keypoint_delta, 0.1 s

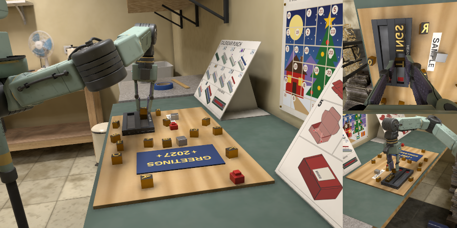R -115 244 956, -12 99 -2, 98 12 13, 25. Camera 1177, -2 28 96, 100 7 0

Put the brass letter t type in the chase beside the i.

R499511504504500501495500500
